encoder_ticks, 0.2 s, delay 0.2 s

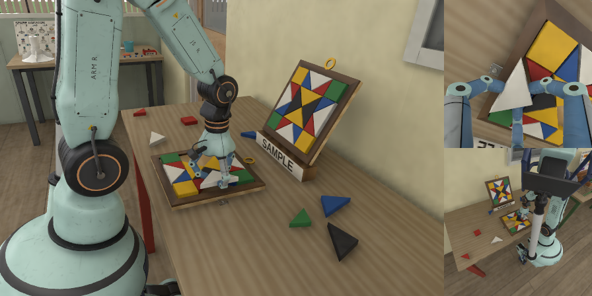R joints -8 -8 142 -3 35 -79, 250 37 859, 0 0 -100, 1 100 0, 41, tips 0 -31 133, 23 12 132, -24 13 132. Torso joints 155. Base. Camera -18 -606 1323, 36 81 -47, 92 -39 2
1954,1962,3660,2015,2443,1147,41,0,-31,133,23,12,132,-24,13,132,155,0,0,2048

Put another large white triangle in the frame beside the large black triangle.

1947,1978,3666,2010,2420,1159,26,0,-25,131,20,8,130,-19,8,129,155,0,0,2048
